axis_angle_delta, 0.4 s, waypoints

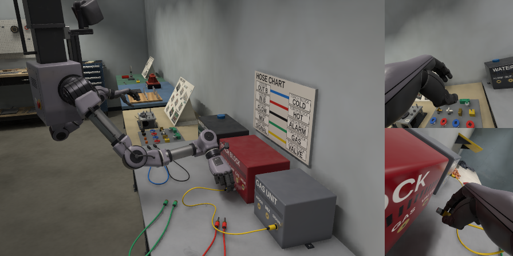R 471 -643 68, 8 -21 -98, -29 -94 18, 10, tips 15 33 125, 21 59 125, 5 58 125, -12 43 55, -28 40 51. L 492 260 259, 58 -35 -73, -81 -12 -58, 41, tips 15 -19 124, 23 -75 125, 5 -74 125, -13 -75 122, -34 -75 109. Base. Camera -295 -1521 726, 53 78 -32, 82 -57 -3

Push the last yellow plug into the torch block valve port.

right position: 2.6 -1.0 0.1; rotation: -0.40 -0.57 0.72 0.8; gripper: 0.0; thumb: 0.2 2.3 -0.8; index: -0.1 -1.2 -0.5; middle: 0.0 -1.1 -0.6; ring: 0.0 0.0 0.0; little: 0.0 0.0 0.0
left position: 0.0 0.0 0.0; gripper: 4.1; thumb: 0.1 0.0 0.0; index: 0.0 0.1 0.0; middle: 0.0 0.0 0.0; ring: 0.0 0.0 0.0; little: 0.0 0.0 0.0
base: 0.0 0.0 0.0
